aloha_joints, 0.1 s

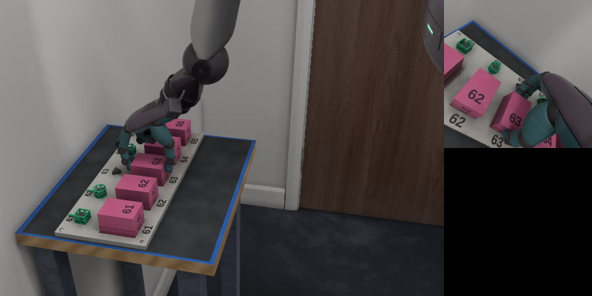R joints 0 76 -1 92 -4 -24 3, 592 7 32, 0 0 -100, 100 1 0, 57, tips 15 9 124, 24 81 125, 6 81 125, -9 40 63, -21 39 57. Torso joints 888. Base. Camera 260 761 572, 21 -82 -53, -97 -24 -1
[0.004, 1.319, -0.022, 1.598, -0.067, -0.420, 0.059, 0.59, 0.015, 0.009, 0.124, 0.024, 0.081, 0.125, 0.006, 0.081, 0.125, -0.009, 0.040, 0.063, -0.021, 0.039, 0.057, 0.888, 0.000, 0.000, 0.000]

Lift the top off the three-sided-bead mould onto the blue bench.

[0.006, 1.307, -0.021, 1.606, -0.070, -0.418, 0.059, 0.43, 0.016, 0.020, 0.124, 0.024, 0.075, 0.125, 0.006, 0.074, 0.124, -0.009, 0.040, 0.060, -0.020, 0.040, 0.055, 0.888, 0.000, 0.000, 0.000]
